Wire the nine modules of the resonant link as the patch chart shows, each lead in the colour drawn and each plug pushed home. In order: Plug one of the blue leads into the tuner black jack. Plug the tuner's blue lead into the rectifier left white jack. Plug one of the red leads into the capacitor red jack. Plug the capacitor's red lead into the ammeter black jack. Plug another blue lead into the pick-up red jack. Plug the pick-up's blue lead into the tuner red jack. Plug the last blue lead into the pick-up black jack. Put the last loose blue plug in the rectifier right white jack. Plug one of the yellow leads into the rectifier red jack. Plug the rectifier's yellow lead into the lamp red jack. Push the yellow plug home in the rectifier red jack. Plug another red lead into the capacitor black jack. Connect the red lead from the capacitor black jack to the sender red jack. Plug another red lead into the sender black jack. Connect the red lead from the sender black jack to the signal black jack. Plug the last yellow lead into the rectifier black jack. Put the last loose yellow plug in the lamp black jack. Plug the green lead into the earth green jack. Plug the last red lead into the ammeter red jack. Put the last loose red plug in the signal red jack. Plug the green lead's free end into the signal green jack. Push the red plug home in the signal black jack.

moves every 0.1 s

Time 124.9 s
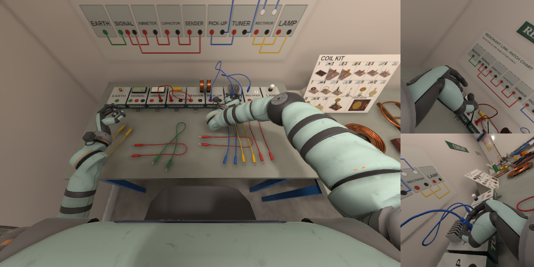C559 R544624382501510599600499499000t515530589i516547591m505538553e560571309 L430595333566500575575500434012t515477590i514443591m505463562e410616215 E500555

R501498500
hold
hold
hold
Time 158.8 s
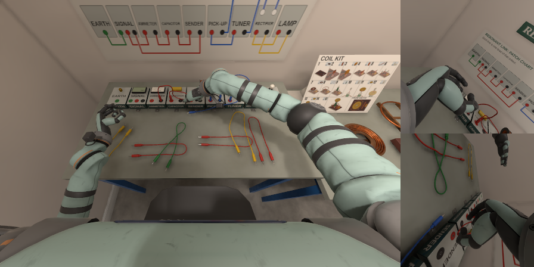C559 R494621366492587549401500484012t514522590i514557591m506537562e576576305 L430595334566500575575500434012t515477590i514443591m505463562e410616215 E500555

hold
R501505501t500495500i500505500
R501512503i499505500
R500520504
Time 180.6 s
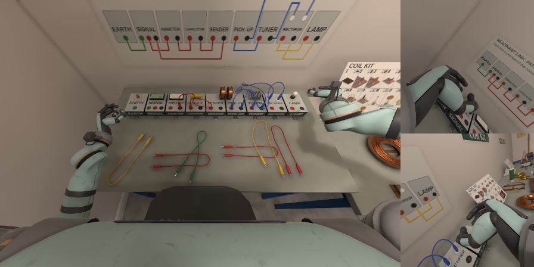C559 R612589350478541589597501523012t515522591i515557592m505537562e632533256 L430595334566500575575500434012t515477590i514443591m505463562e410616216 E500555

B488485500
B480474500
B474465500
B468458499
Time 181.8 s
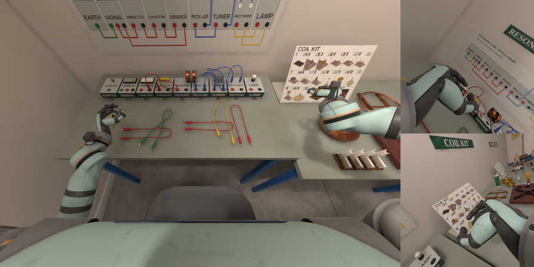C559 R611590351478540589597501524012t515522591i515557592m505537562e629533258 L429594334566500575575501434012t515477590i514443591m505463562e407616217 E500555

hold
hold
hold
hold
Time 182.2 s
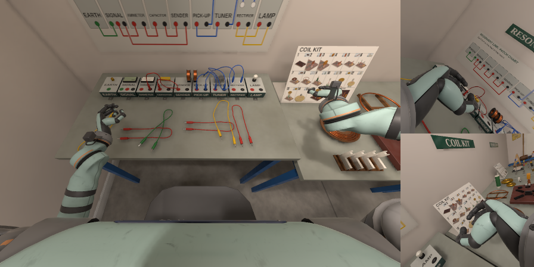C559 R612589350478541589597501524012t515522591i515557592m505537562e633533256 L430596334566500575575500434012t515477590i514443591m505463562e411616215 E500555

hold
hold
hold
hold
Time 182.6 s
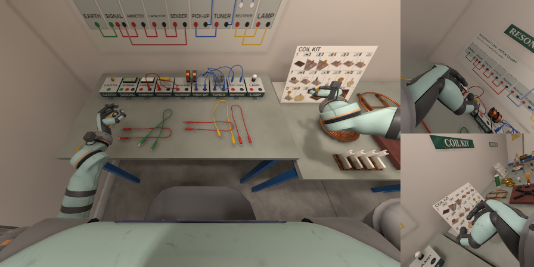C559 R612590351478541589597501524012t515522591i515557592m505537562e632533256 L430595334566500575575501434012t515477590i514443591m505463562e409616216 E500555

R498498500
R493496502502497503500
R481493507504492508500
R465489513506486514500
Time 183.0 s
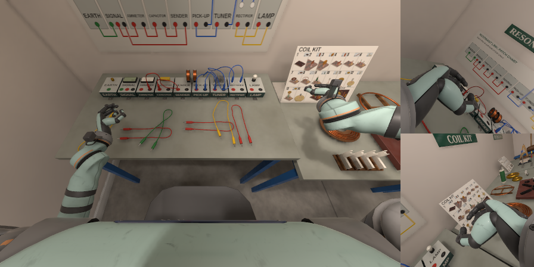C559 R606588353468535588595508532012t515522590i515557592m505537562e632533257 L430595334566500575575501434012t515477590i514443591m505463562e410616216 E500555

R448486516507479520500e496499512
R434483514505473524500e495496514
R424483507500468525500e494496515
R420485496494464524500e494496514
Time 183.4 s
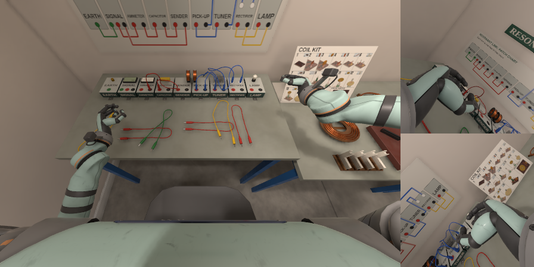C559 R575581358426512566565536567012t515523590i515557592m505537562e630532263 L430595334566500575575500434012t515477590i514443591m505463562e410616216 E500555

R423490485488463520500e492495516
R431497476483465513500e491494517
R445504471479469505500e492493514
R459509470478474499500
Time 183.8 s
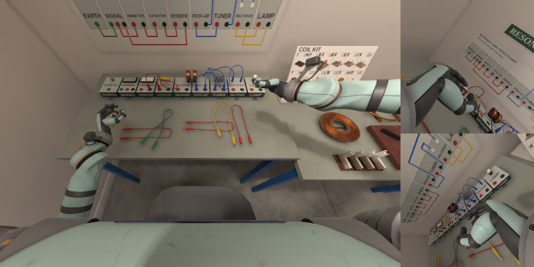C559 R547581347403509522522563574012t515523590i515557592m505537562e626529270 L430595334566500575575500434012t515477590i514443591m505463562e410616215 E500555

R473511474480481495500
R484509479484487493500e494496509
R491506486489491494500
R497503492495496496500
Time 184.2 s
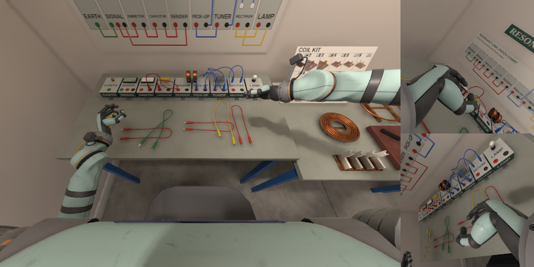C559 R540586339402518503516576563012t515523590i515557592m505537562e624528274 L430595334566500575575501434012t515477590i514443591m505463562e410616215 E500555

hold
hold
hold
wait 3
R500499498
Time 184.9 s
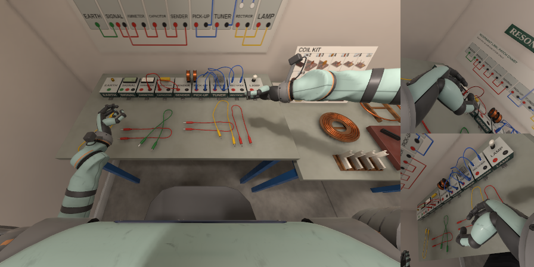C559 R540586339402520502516576562012t515523590i515557592m505537562e624527274 L430595334566500575575500434012t515477590i514443591m505463562e410616215 E500555

hold
hold
hold
R497501498498498499500
R490509494494495496500
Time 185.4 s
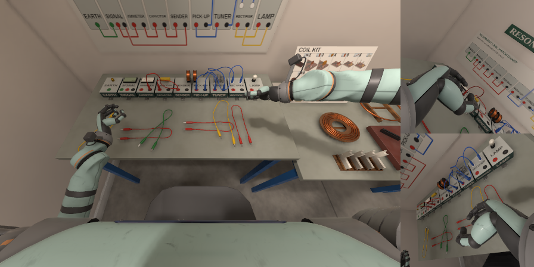C559 R540587338402520500516577562012t515523590i515557592m505537562e624528275 L430595334566500575575501434012t515477590i514443591m505463562e410616216 E500555

R482521489488492492500e486502522
R476532484482490486500e478504532
R475541481478489478500e468506541
R479546480478490469500e457504546
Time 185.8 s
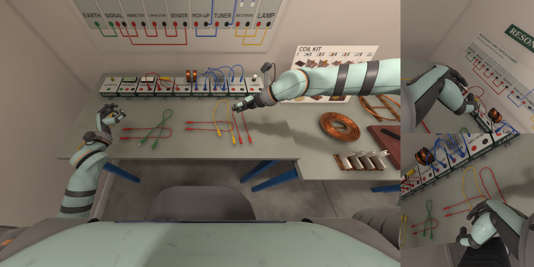C559 R531601331410537479525587543012t515523590i515557592m505537562e614529288 L430595334566500575575501434012t515477590i514443591m505463562e410616216 E500555

R486548482482493462500e446506546
R493543489488498456500e440507542
R498533498497502453500e431505537
R499524505507505454500e430504529
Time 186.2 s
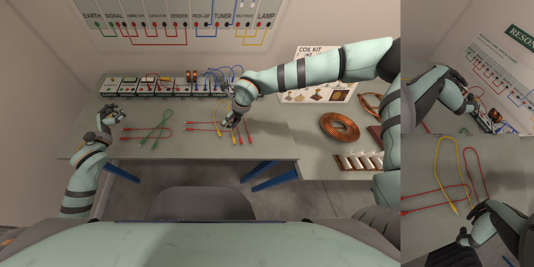C559 R529622326447577464573563528012t515522590i515557592m505537563e590532306 L430595334566500575575500434012t515477590i514443591m505463562e410616215 E500555

R496512510515507459500e432508521
R493502512519508466500e439508513
R491496511520507474500e450505506
R492495508517505483500e461505503
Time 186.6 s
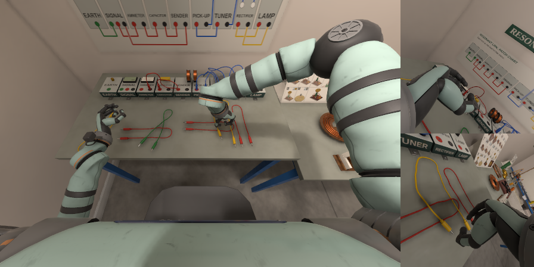C559 R528625332491599489596511527012t515522590i515557592m505537562e565535312 L430595334566500575575500434012t515477590i514443591m505463562e411616215 E500555

R495496504512503490500e476504501
hold
hold
R501499499
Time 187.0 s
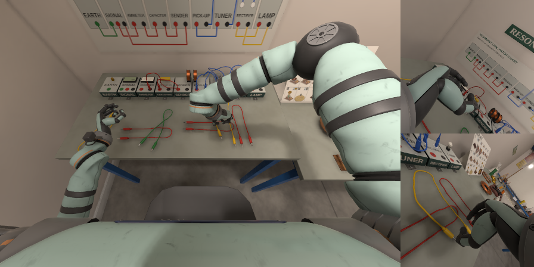C559 R526624334500600500597500525012t515522590i515557592m505537562e559535313 L430595334566500575575500434012t515477590i514443591m505463562e410616215 E500555

hold
hold
R501504499500501500500
R502511499500503500500
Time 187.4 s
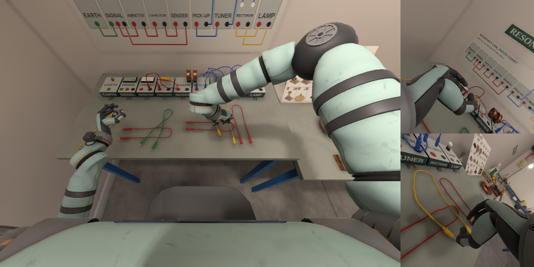C559 R526625334500600500597500524012t515522590i515557592m505537562e559536313 L430595334566500575575500434012t515477590i514443591m505463562e410616215 E500555

R502520499501505500500
R502526499501505501500
R502528499500505501500
R501527499500505500500
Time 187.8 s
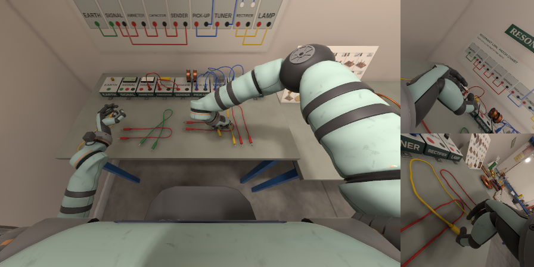C559 R527636334500600500599500517012t515522590i515557592m505537562e557545313 L430595334566500575575500434012t515477590i514443591m505463562e410616215 E500555

R501522499501504500500
R501516499
R501510499
R501506499
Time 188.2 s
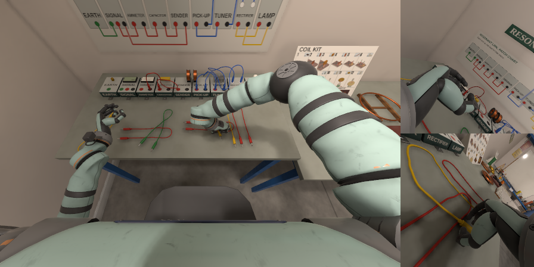C559 R527644334500600500599500513012t515522590i515557592m505537562e555552313 L430595334566500575575500434012t515477590i514443591m505463562e410616215 E500555

R501502500
hold
R501499499
Rt500502500i500498500
Rt500505500i500495500
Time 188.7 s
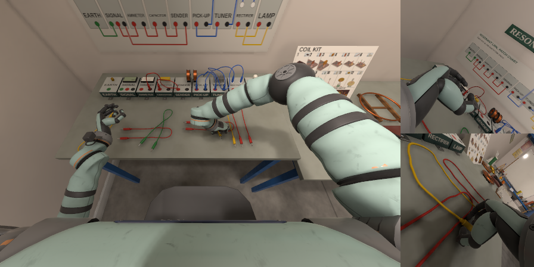C559 R527645334500600501599500513010t515523591i515556592m505537562e555553312 L430595334566500575575500434012t515477590i514443591m505463562e410616215 E500555

hold
Ri500495500
Ri501495500
Rt500501500i501495500
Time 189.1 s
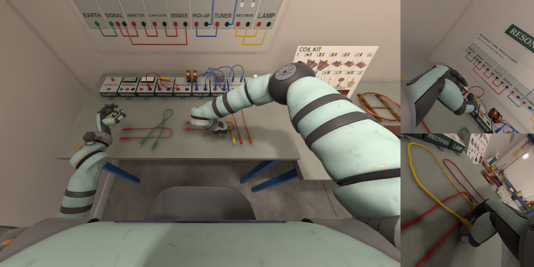C559 R527645334500600501599500513003t515527591i515550592m505537562e555553312 L430595334566500575575500434012t515477590i514443591m505463562e410616215 E500555

Rt500501500i501495500
Rt500500499i500497499
Rt501509495i502491494m501500498
Rt502518489i503484488m501500497
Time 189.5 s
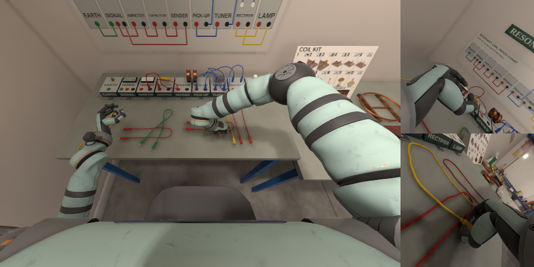C559 R527645334500600501599500513001t515528590i517547591m505537561e555553312 L430595334566500575575500434012t515477590i514443591m505463562e410616215 E500555

Rt503520487i504483486
Rt503520488i503481486m500500497
Rt503519489i503481487m500500497
hold
